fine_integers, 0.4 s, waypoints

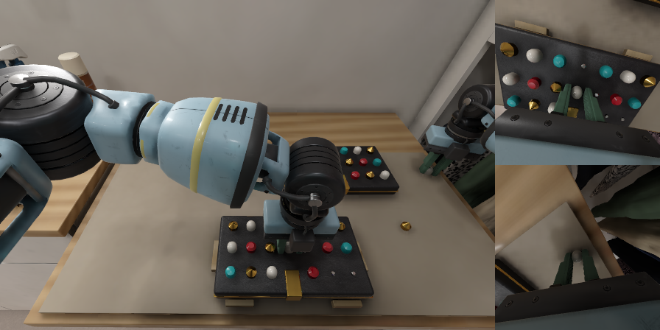R 607 -499 23, 0 0 -100, -34 -94 -1, 18. L 374 -82 56, 0 0 -100, -1 -100 0, 25. Base. Head 0 46. Camera 184 0 476, 70 0 -72, 0 -100 0
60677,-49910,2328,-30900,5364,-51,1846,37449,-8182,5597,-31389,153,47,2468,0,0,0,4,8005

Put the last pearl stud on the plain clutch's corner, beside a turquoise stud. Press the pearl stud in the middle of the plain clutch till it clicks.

60675,-49907,5046,-30891,5368,-55,0,37448,-8176,7196,-31365,152,55,2473,-10,18,3,8,8004
